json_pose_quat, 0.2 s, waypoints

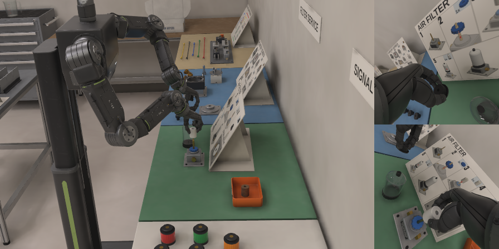R 419 84 147, 0 0 -100, 87 50 0, 22, tips 13 22 104, 20 57 105, 5 57 105, -9 35 47, -18 35 43. L 414 294 167, 0 0 -100, -82 -57 0, 21, tips 13 -22 105, 20 -54 105, 5 -56 105, -9 -36 48, -19 -35 43. Base. Camera 482 -1682 1002, -4 90 -42, 100 3 -5
{"right": {"position": [0.419, 0.084, 0.147], "rotation": [0.001, -0.501, -0.865, -0.001], "gripper": 0.022, "thumb": [0.013, 0.022, 0.104], "index": [0.020, 0.057, 0.105], "middle": [0.005, 0.057, 0.105], "ring": [-0.009, 0.035, 0.047], "little": [-0.018, 0.035, 0.043]}, "left": {"position": [0.414, 0.294, 0.167], "rotation": [0.001, 0.887, -0.461, 0.000], "gripper": 0.021, "thumb": [0.013, -0.022, 0.105], "index": [0.020, -0.054, 0.105], "middle": [0.005, -0.056, 0.105], "ring": [-0.009, -0.036, 0.048], "little": [-0.019, -0.035, 0.043]}, "base": [0.000, 0.000, 0.000]}

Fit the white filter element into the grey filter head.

{"right": {"position": [0.420, 0.082, 0.120], "gripper": 0.007, "thumb": [0.014, 0.041, 0.098], "index": [0.019, 0.047, 0.102], "middle": [0.005, 0.048, 0.102], "ring": [-0.008, 0.034, 0.048], "little": [-0.018, 0.034, 0.043]}, "left": {"rotation": [0.003, 0.887, -0.462, 0.001], "gripper": 0.006, "thumb": [0.014, -0.031, 0.103], "index": [0.019, -0.050, 0.104], "middle": [0.005, -0.050, 0.104], "ring": [-0.009, -0.036, 0.047], "little": [-0.018, -0.035, 0.043]}, "base": [0.001, 0.000, 0.000]}
